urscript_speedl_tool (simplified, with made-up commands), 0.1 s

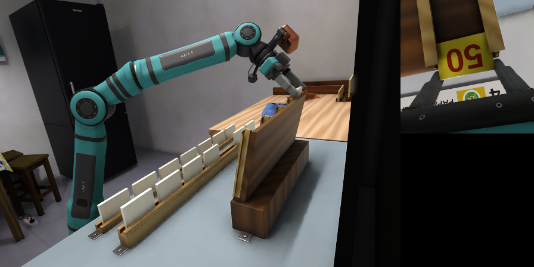R 283 116 714, 57 71 -40, 57 0 82, 86. Camera 373, -3 30 95, 99 11 0

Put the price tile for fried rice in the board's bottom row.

speedl(in_tool([0.002, -0.006, -0.001, -0.02, -0.07, 0.02]), a=5)
rq_move(31)
